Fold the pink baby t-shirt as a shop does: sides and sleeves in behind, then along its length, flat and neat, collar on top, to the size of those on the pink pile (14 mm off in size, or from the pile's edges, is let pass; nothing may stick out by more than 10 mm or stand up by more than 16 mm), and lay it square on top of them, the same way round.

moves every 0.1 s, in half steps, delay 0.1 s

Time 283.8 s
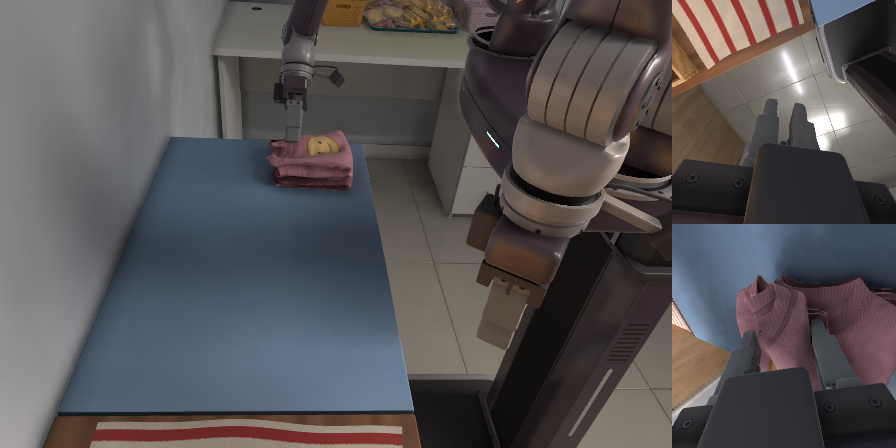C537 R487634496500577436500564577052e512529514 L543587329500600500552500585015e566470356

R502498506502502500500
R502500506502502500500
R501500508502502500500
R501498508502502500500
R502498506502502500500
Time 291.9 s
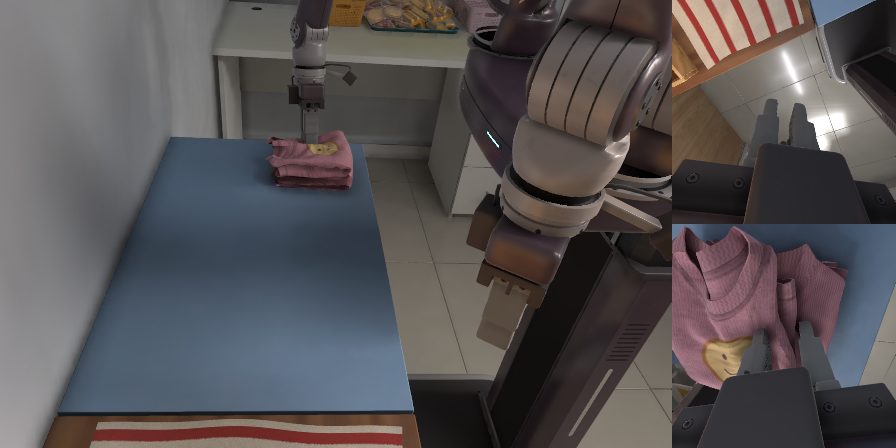C537 R496639507505597475479525595029e512518508 L543587329500600500552500585015e566470356

hold
R500502500502500500503
hold
R502500500
R502500498
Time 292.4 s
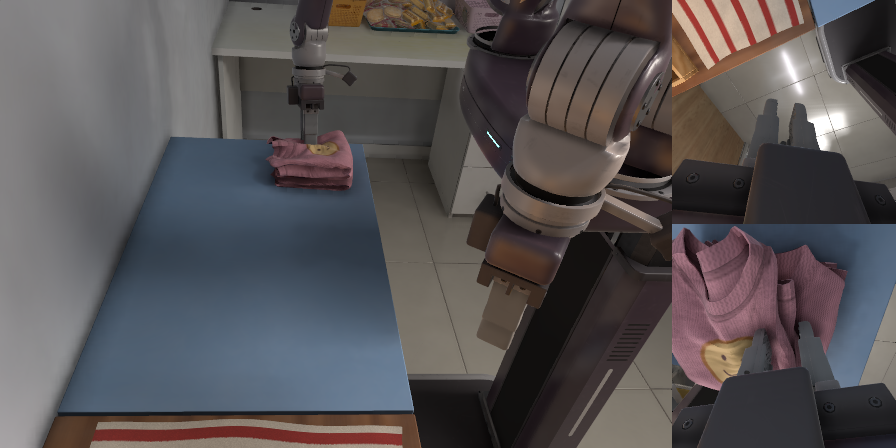C537 R496639507505597476479525595030e512518508 L543587329500600500552500585015e566470356

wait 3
R502502500498498500500
R502502500494498500500
R502502498492500499496
R502502496492500499500
R502500496492500499495
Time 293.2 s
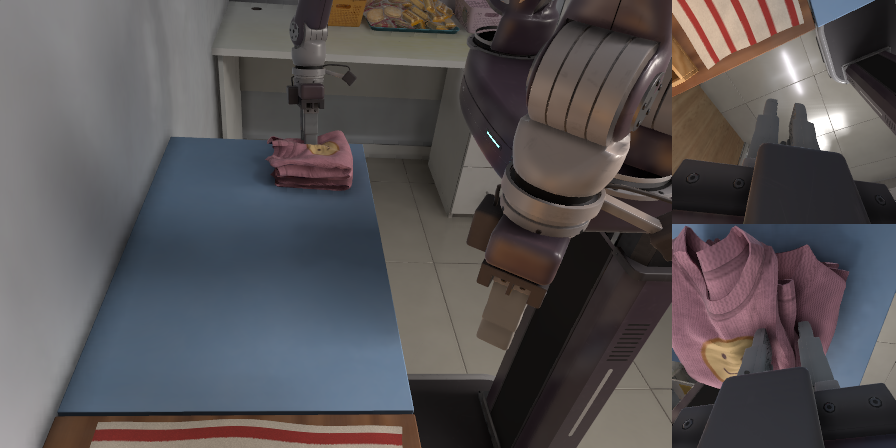C537 R496640507506596472479529593027e512519510 L543587329500600500552500585015e566470356

R502500496492500497500
R502500496492500497496
R502502496492500497500
R502502496490500499495
R504500494490500499500
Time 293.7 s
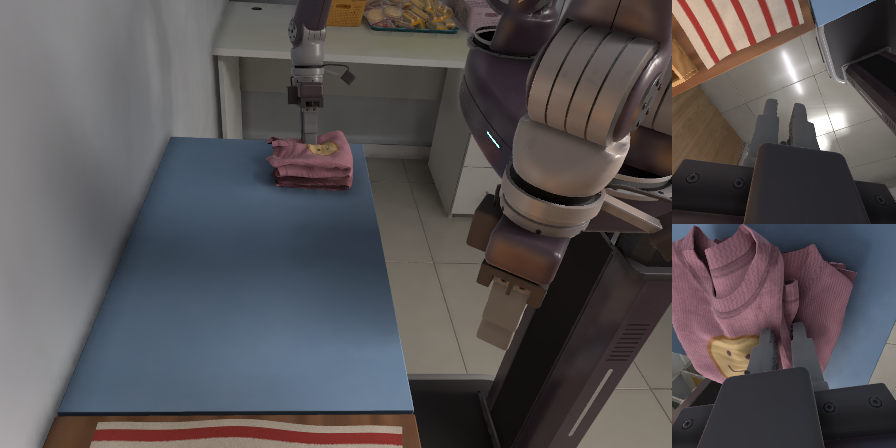C537 R496639506508593465480536591015e512522511 L543587329500600500552500585015e566470356

R504500494490500497495
R502500494492500497500
R502500494496500500497
R502500494498500500500
R504500496498500500497
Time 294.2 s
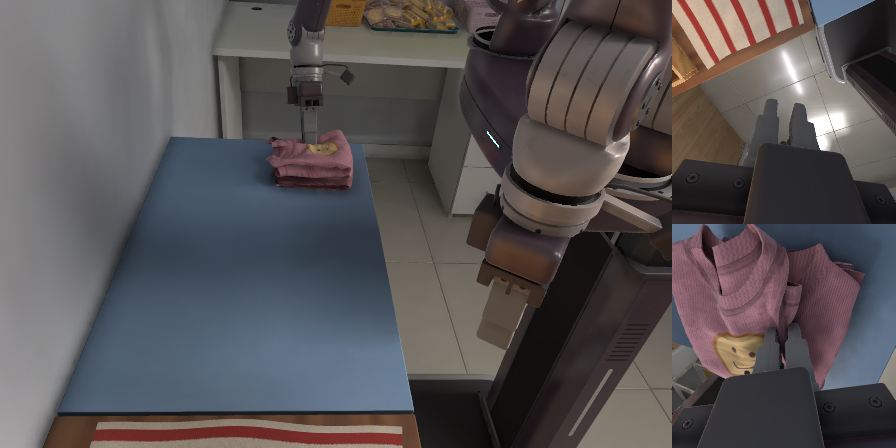C537 R496639505509591459480542589009e513523512 L543587329500600500552500585015e566470356

hold
R502500498500500500500
hold
R502502498
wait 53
R502500498
R502498498500502500500
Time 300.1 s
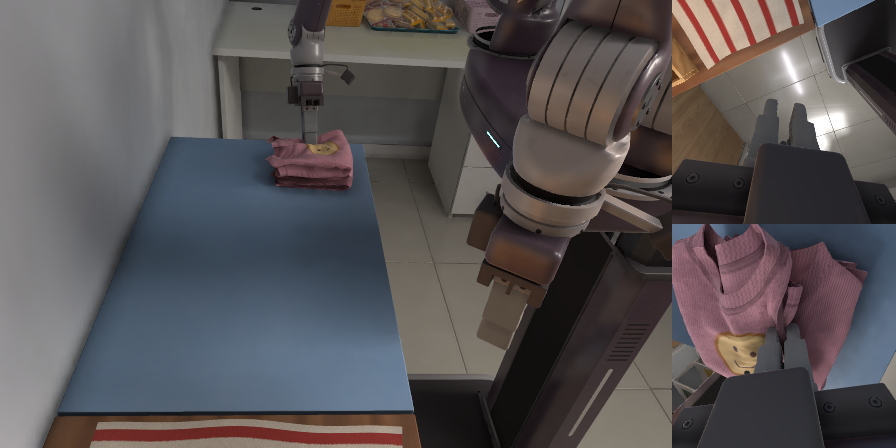C537 R496639505509590458480543588007e513523513 L543587329500600500552500585015e566470356

R502494500
R502494500498502500500
R500494500498504500500
R500496502498504500500
R502496504498504500500
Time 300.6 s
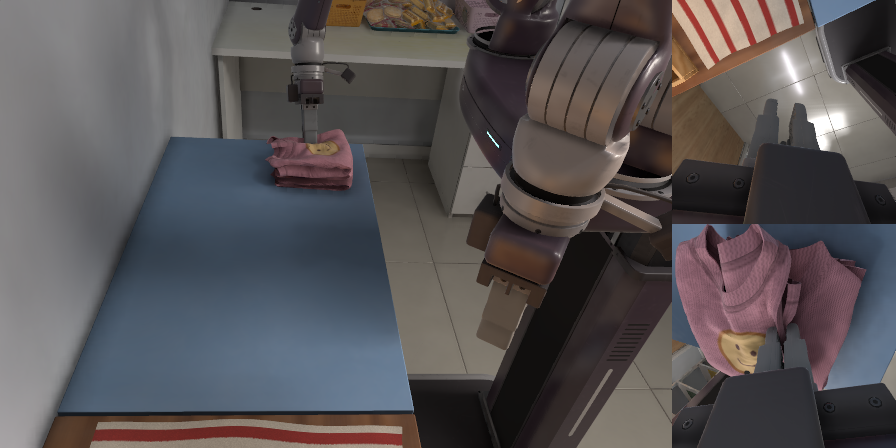C537 R496638505508590457482544588007e513522513 L543587329500600500552500585015e566470356

R502496504498506500500
R502496504498506500500
R502498504498506500500
R502498504498506500500
R502498504498506500500
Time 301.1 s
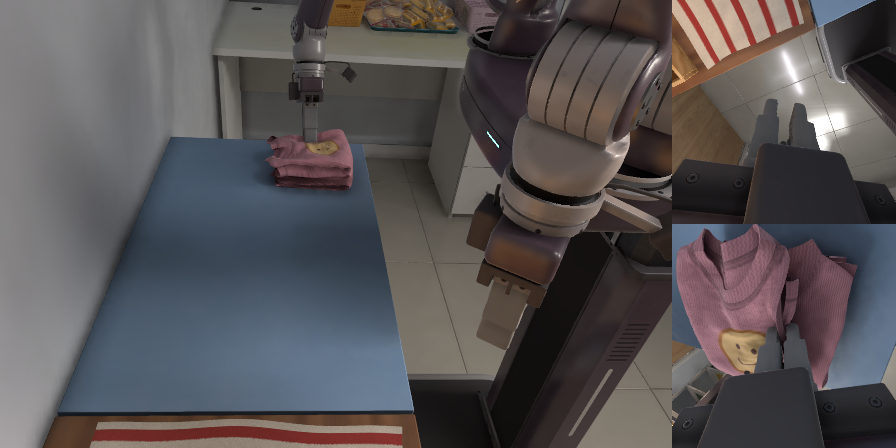C537 R496637506506589455487545588007e514523515 L543587329500600500552500585015e566470356

R502496506498506500500
R502498506498506500500
R502498506498506500500
R502498506498506500500
R502496506
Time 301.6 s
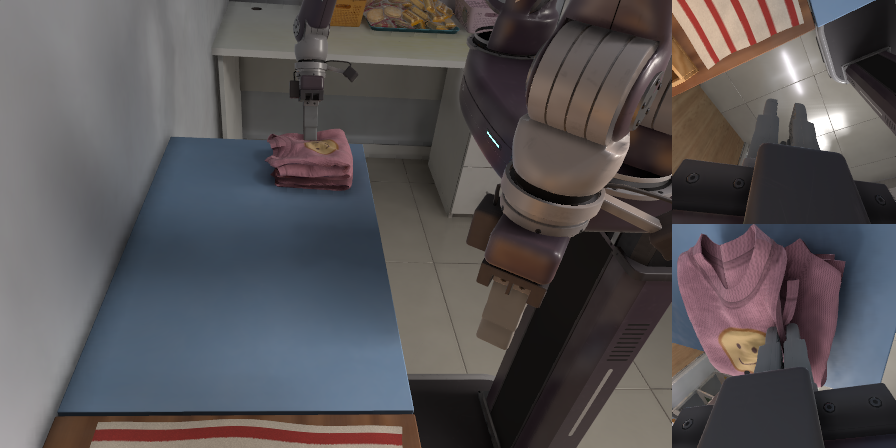C537 R496637508504588453492547588007e516523516 L543587329500600500552500585015e566470356

R502498506500504500500
R500498506500506500500
R500498506498506500500
R502498504
R502498504498502500500
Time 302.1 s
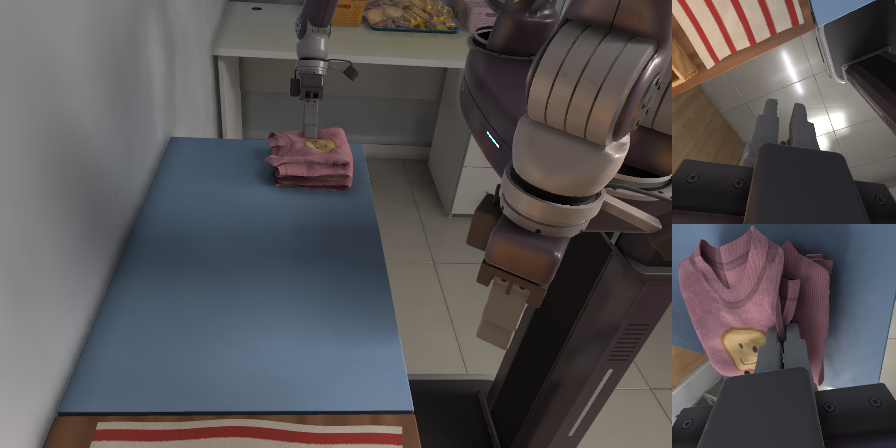C537 R496637510502588452495548588007e517524518 L543587329500600500552500585015e566470356

R502498502500502500500
R502498500
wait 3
R502498500
R504498500
R504498502500502500500
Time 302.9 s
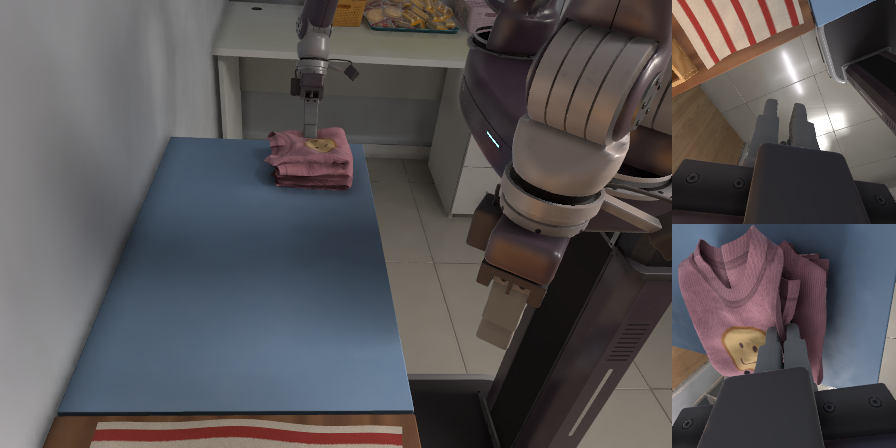C537 R496637510502588452496548588007e517524518 L543587329500600500552500585015e566470356

R504498504
R506498504498502500500
R506498504
R506500504
R506500504500502500500
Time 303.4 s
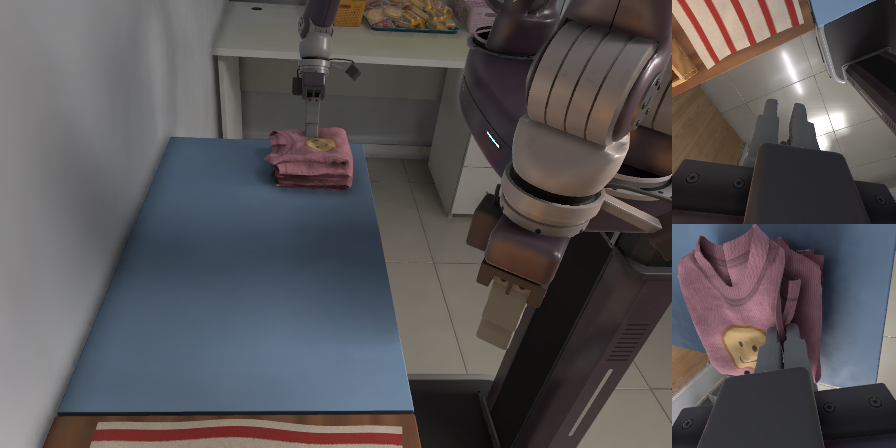C537 R497637511502587451497549587007e518524519 L543587329500600500552500585015e566470356

hold
R504498502500502500500
R506498504
R506498504498502500500
R504498504
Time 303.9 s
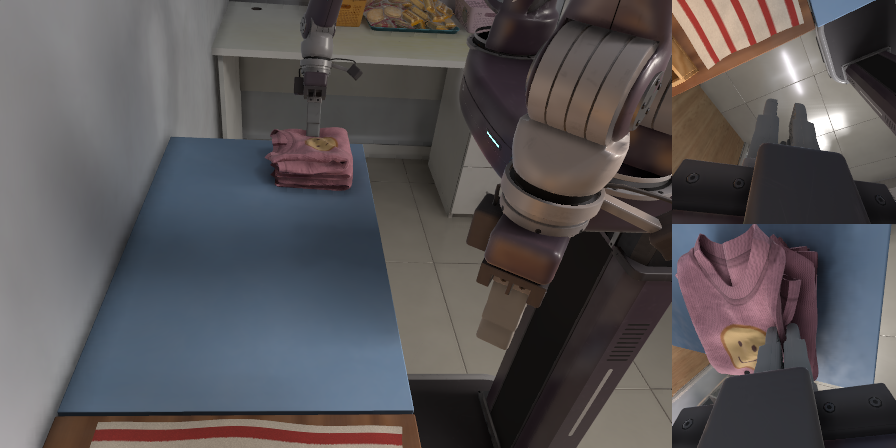C537 R498637512501587451498549587007e519525520 L543587329500600500552500585015e566470356

hold
hold
hold
R504500498
R504500496500496500500
R504502494500494500500
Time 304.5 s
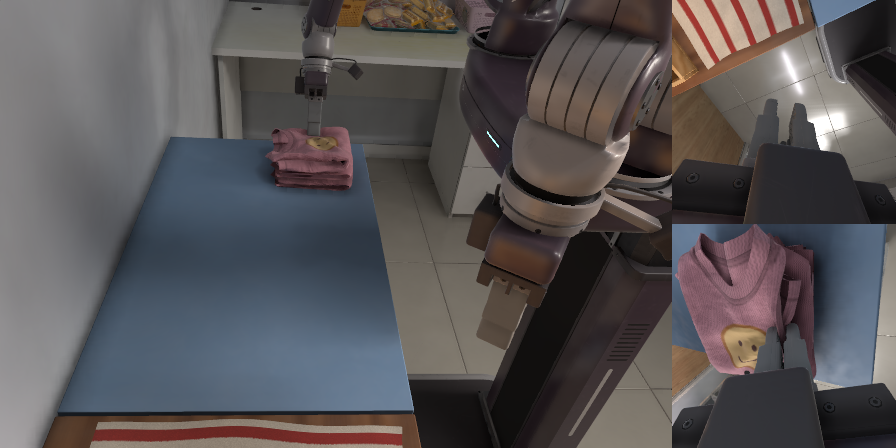C537 R498637513501587450499550587007e519525521 L543587329500600500552500585015e566470356

R504502496500492500503
hold
R502500500500498500504
R502500502
R502500504498500500505
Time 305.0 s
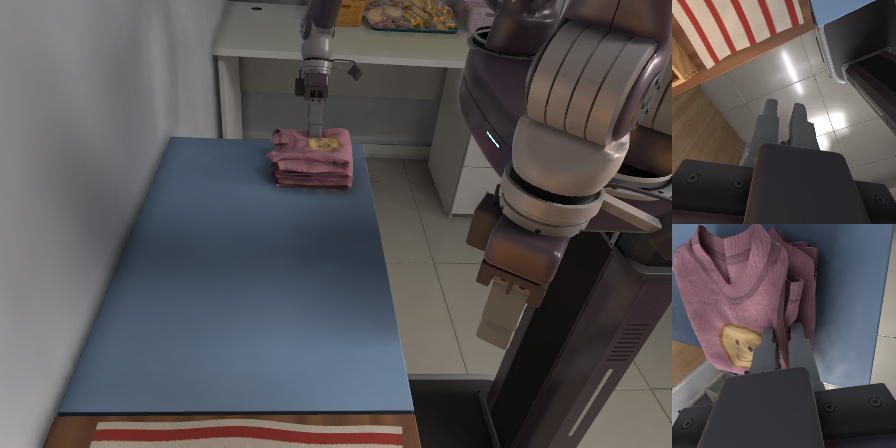C537 R498638512503586450495550586014e519526521 L543587329500600500552500585015e566470356

R502500506
R502500506498500500505
R502496506
R501494510
R499492514
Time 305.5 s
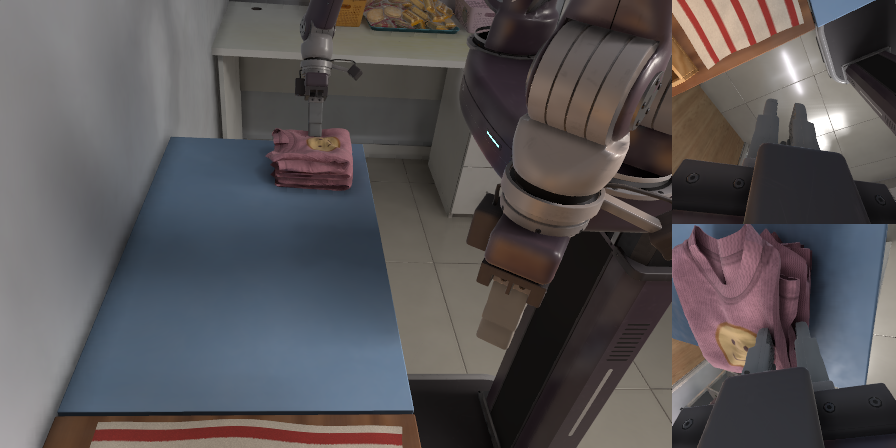C537 R498638514503586449495552586024e519527522 L543587329500600500552500585015e566470356

R501490514
R501486516
R501484518
R501480518502500500500
R501476516504500500500
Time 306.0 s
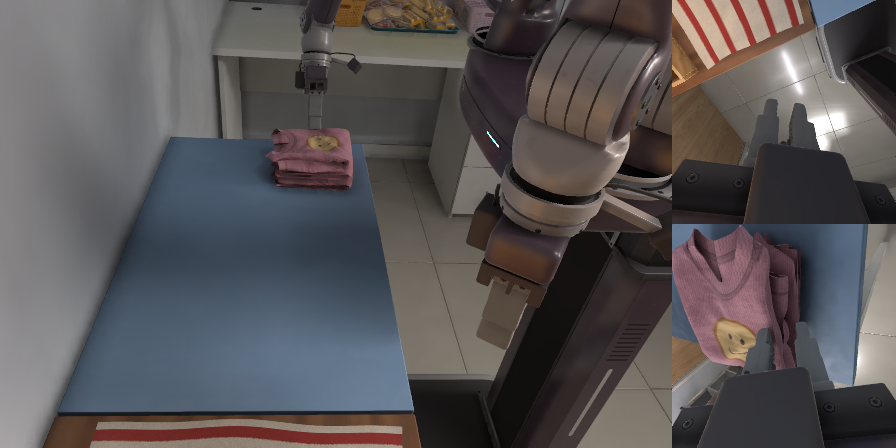C537 R498635519503586449495551586024e521526523 L543587329500600500552500585015e566470356

R501472512508500501500
R501472508508500501504
R504476502508498501500
R504480498506498500503
R504482494506500500500
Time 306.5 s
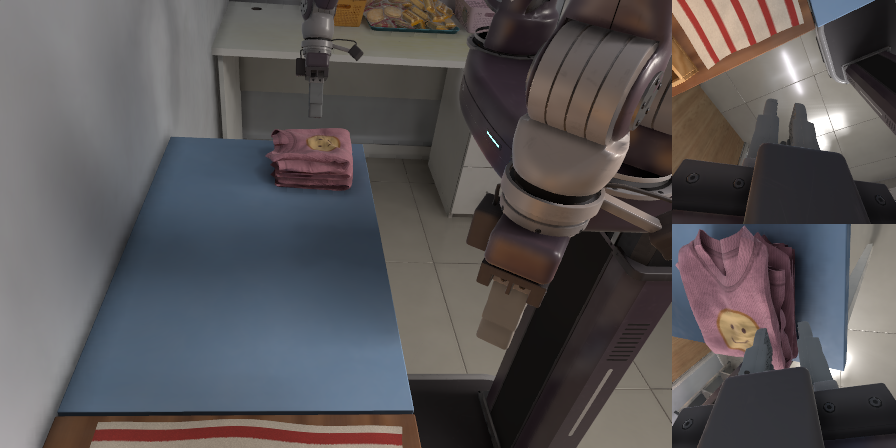C537 R498629521503589454494546589031e522518522 L543587329500600500552500585015e566470356

R505482492506500500503
R505478492508500501500
R505476492508500501504
R507476490508500501500
R507478489510500501505
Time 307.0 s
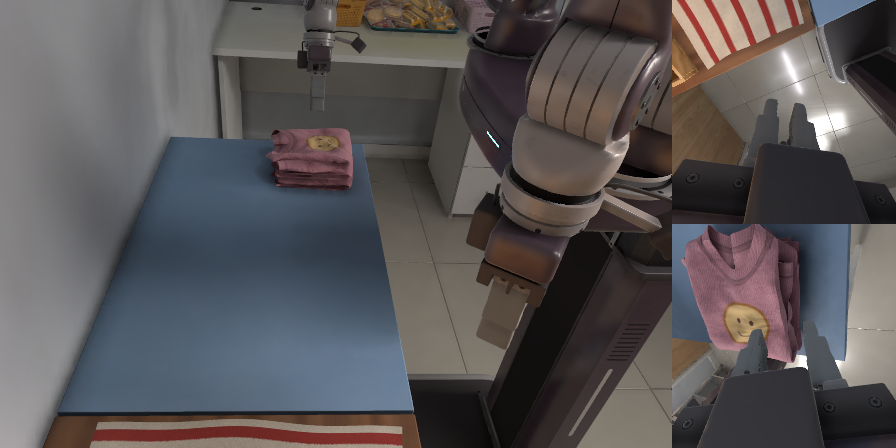C537 R499624520503592460494540591038e522510518 L543587329500600499552500585015e566470356

R507476489510500501500
R507476487510500501504
R507476487510500501500
R507478485510500501506
R507480485512500501500
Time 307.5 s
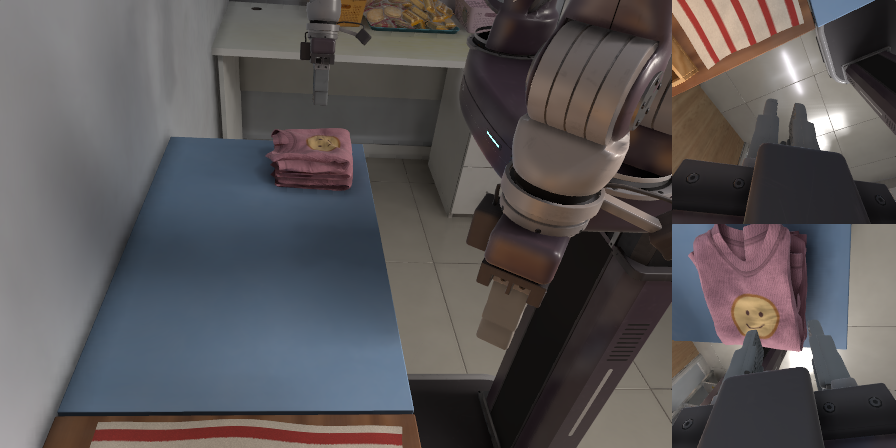C537 R500619517502595469494531595053e523502513 L543587329500600499552500585015e566470356

R507480485512500501507
R505482482512500501500
R506482480512500501506
R508484481512500501500
R508484481512500501506
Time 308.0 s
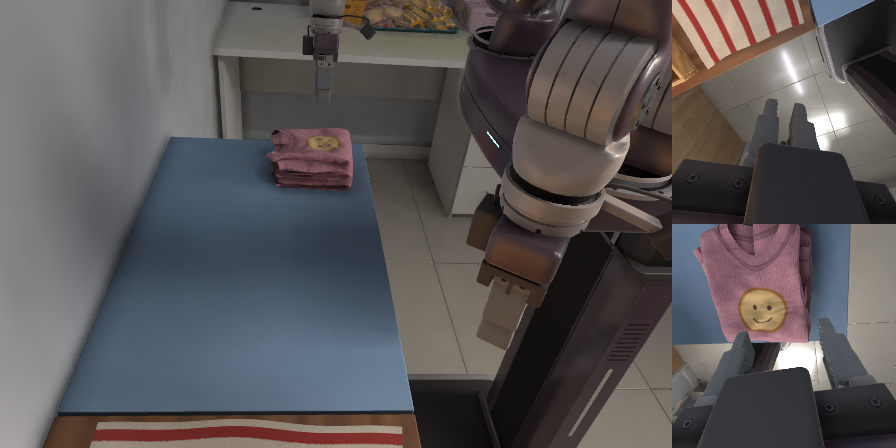C537 R502614512501598480494520598066e524494506 L543587329500600499552500585015e566470356

R506486480512500501500
R506486478512500501506
R506486478510500499500
R506488480510500499505
R508490481510500501500
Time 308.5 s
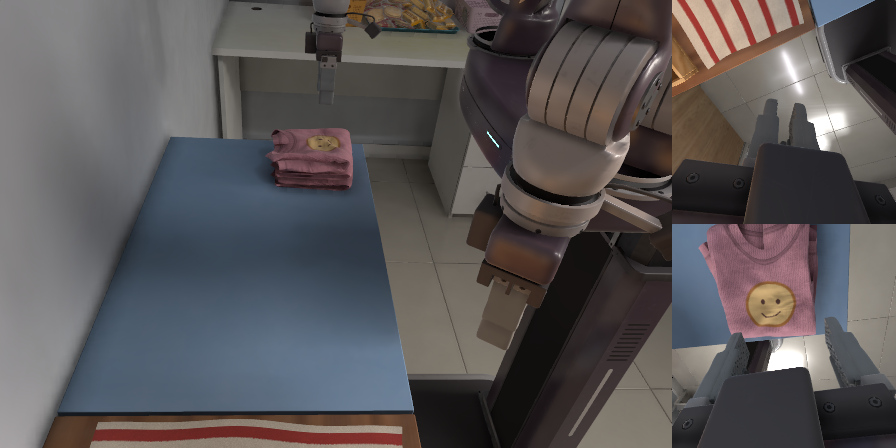C537 R503611507501599490494510599083e524489498 L543587329500600500552500585015e566470356

R508492481510500501504
R505492482508500501500
R503494482506498500503
R505496484506500500500
R505496488506500500500
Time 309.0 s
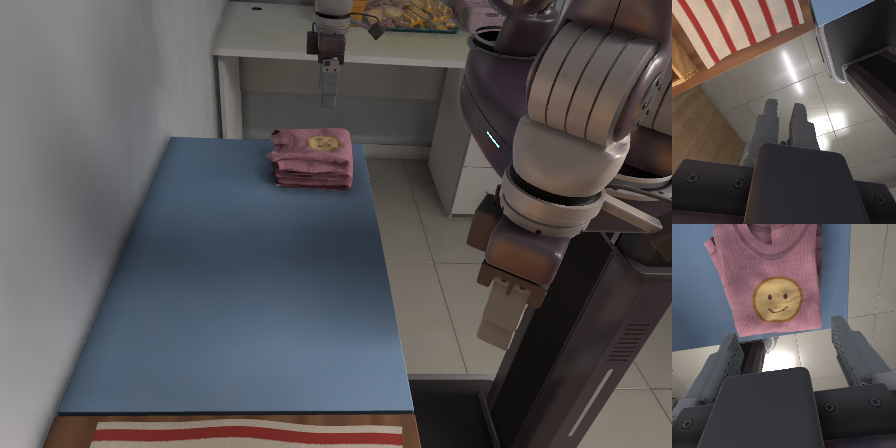C537 R504610503500600498494502600090e524486493 L543587329500600500552500585015e566470356

R503496492
hold
hold
hold
hold
hold
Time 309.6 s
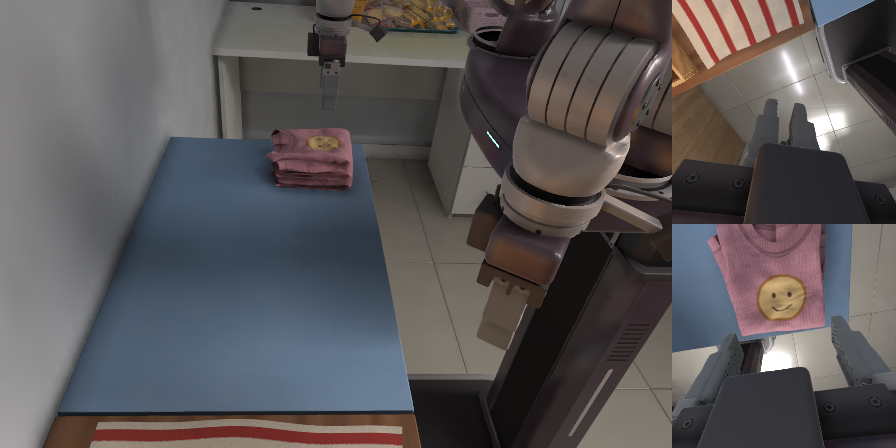C537 R504609501500600500494500600090e523486492 L543587329500600500552500585015e566470356

R502500502
hold
hold
R502498500
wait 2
R496502500
R490506499500500500497
R486510501
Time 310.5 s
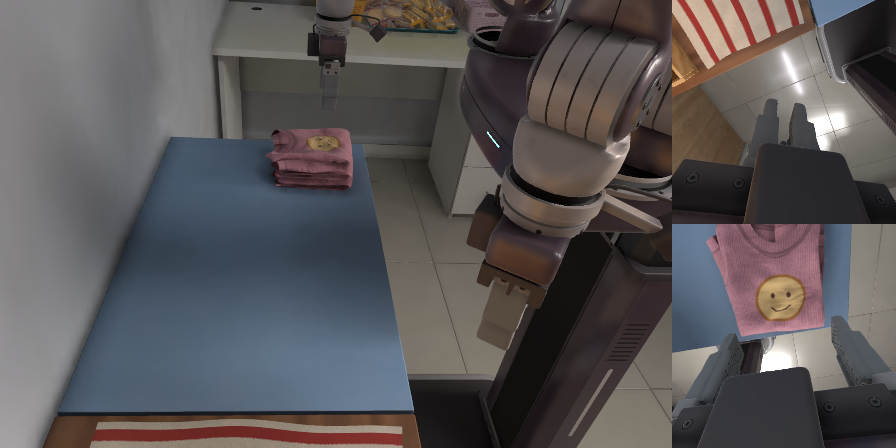C537 R503610502500600500494500600090e523487492 L543587329500600500552500585015e566470356

R484512501
R480514500
R478516500500500502497
R476516500
R474518500500500500497
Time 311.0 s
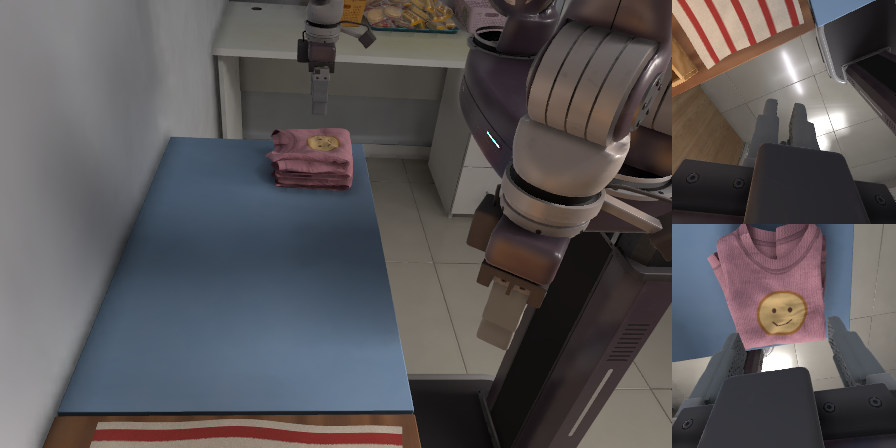C537 R498614502500600500494500600084e519491492 L543587329500600500552500585015e566470356

R474518500
R474520500
R472520500
R472520500500500502495
R474522498
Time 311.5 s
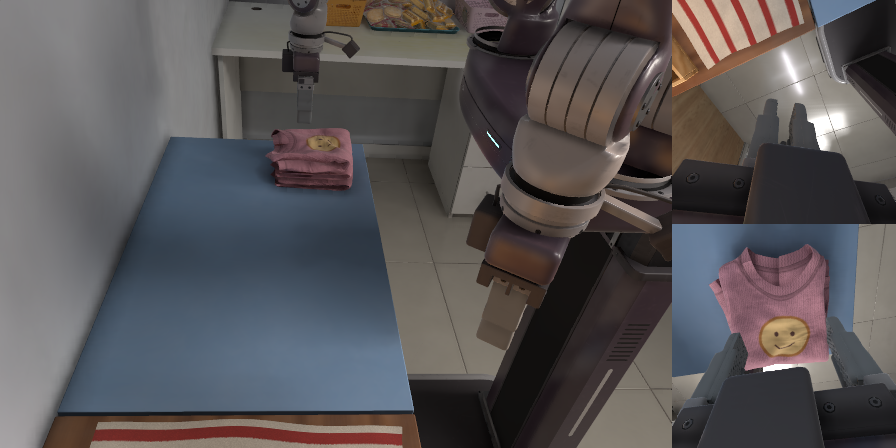C537 R491619502501600500494500600076e513498492 L543587329500600500552500585015e566470356

R476522498
R476520500
R476520500500500500495
R478520500
R480518500
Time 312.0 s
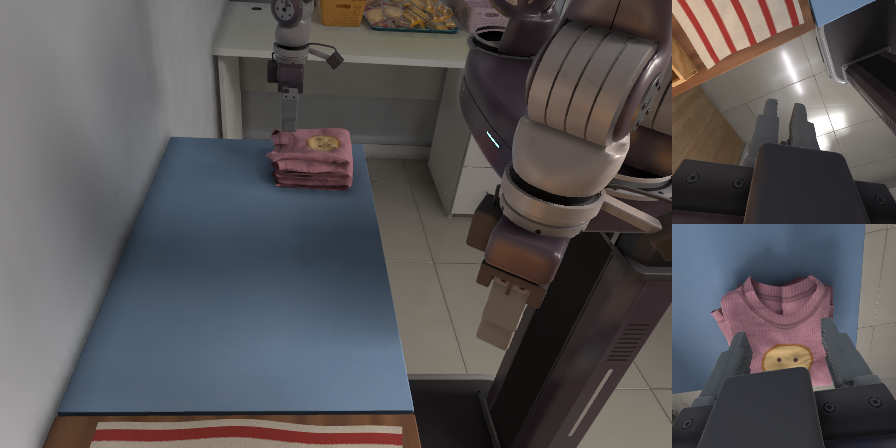C537 R484625502501600500494500600071e509505492 L543587329500600500552500585015e566470356

R482516501
R484516499502500502497
R486514499
R490510499
R494504500
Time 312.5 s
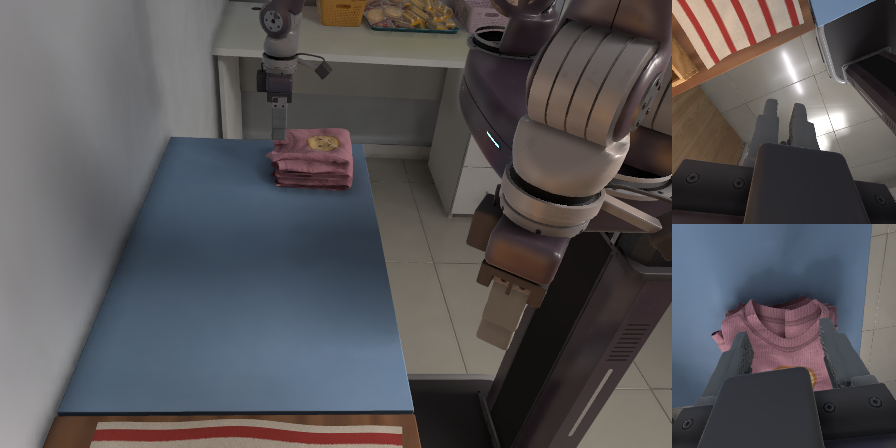C537 R479630502500600501494499600068e506510491 L543587329500600500552500585015e566470356

hold
hold
hold
R502502500
R500504500
R500508500
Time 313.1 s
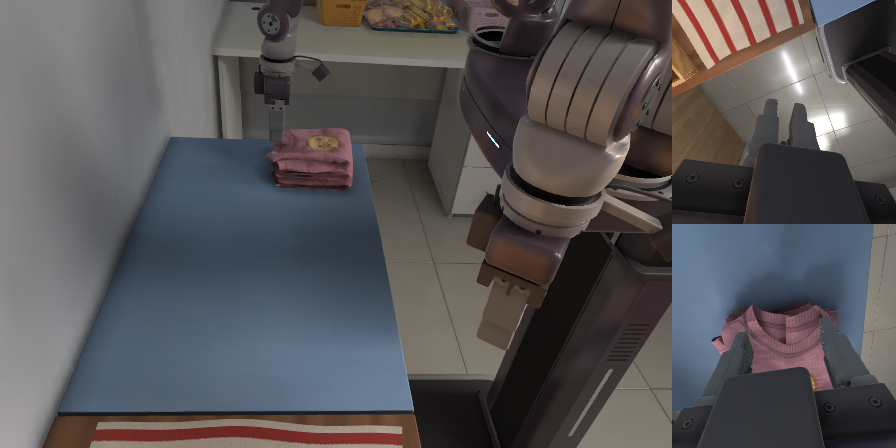C537 R479631502500600501494499600068e506511491 L543587329500600500552500585015e566470356

R500508500
R502510500
R502512500
R502514500
R500514498
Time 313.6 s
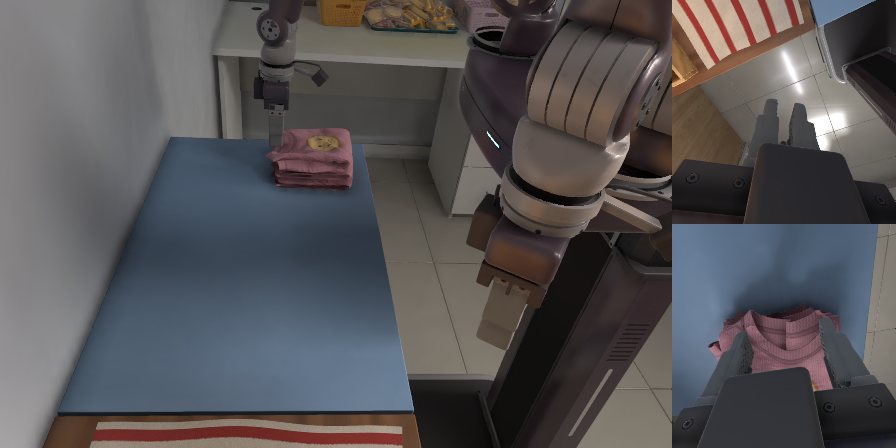C537 R478634502500600501494499600068e505513492 L543587329500600500552500585015e566470356

R500512498
R502512500500500500503
R502510500500500500503
R502510500500500500503
R500508498500500500497
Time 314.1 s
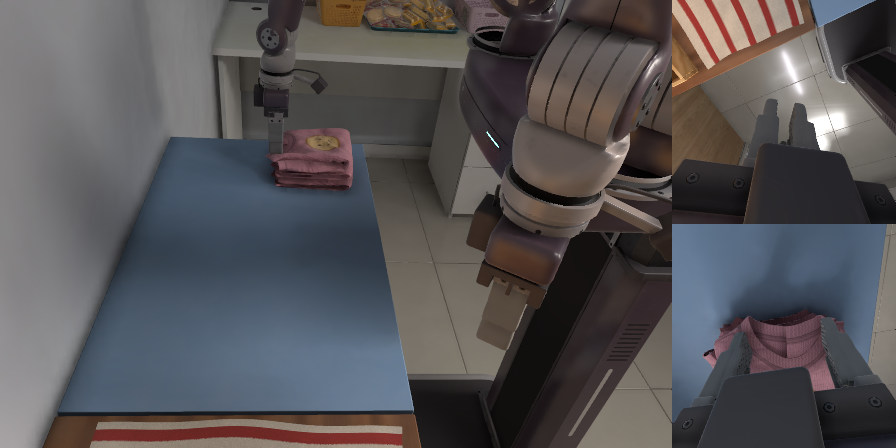C537 R478638502500600501494499600071e504517492 L543587329500600500552500585015e566469356

R500506498
hold
R502500500
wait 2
R502500500500500502503
hold
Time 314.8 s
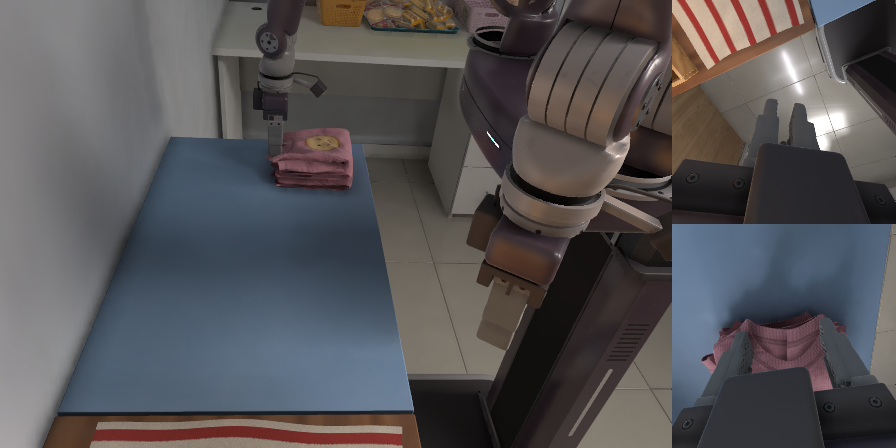C537 R478639502500600501494499600068e504517492 L543587329500600500552500585015e566470356

hold
R502500500500500500497
hold
hold
R502500500
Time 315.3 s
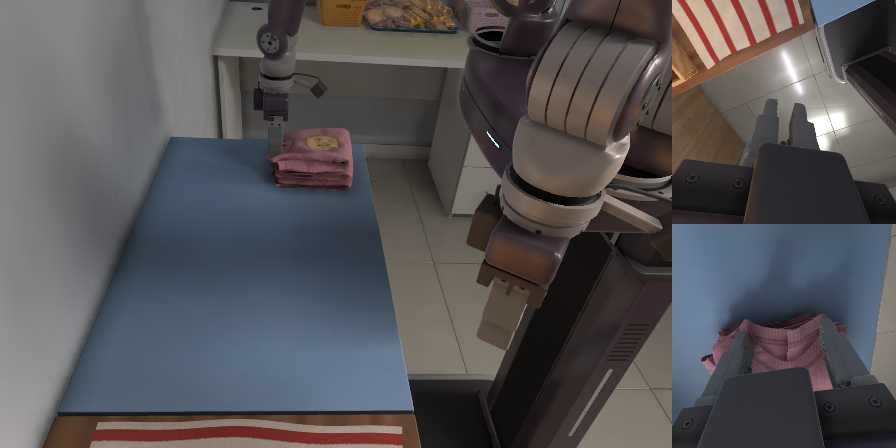C537 R478639502500600501494499600068e504518492 L543587329500600500552500585015e566470356

hold
R502502500
R502500498498500500503
R502500498
R502500500500500500500
R502500500500500500497
R502500500
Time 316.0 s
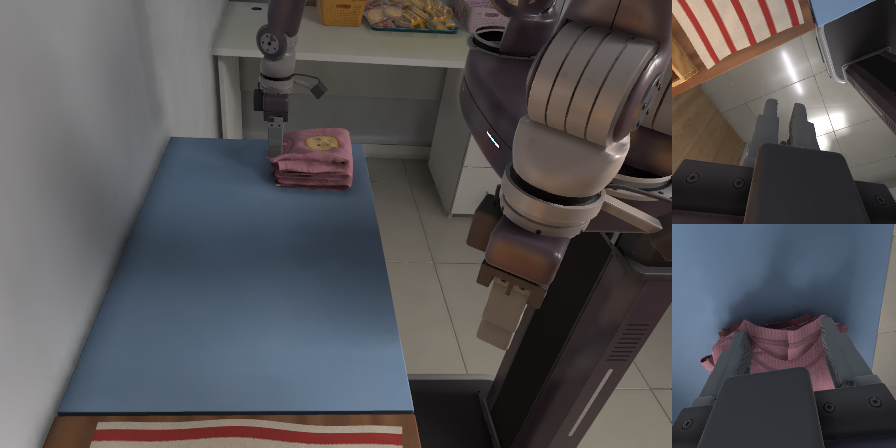C537 R478640502500600500494500600070e504518492 L543587329500600500552500585015e566470356

hold
R502502500
hold
hold
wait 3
R502500500502500500504
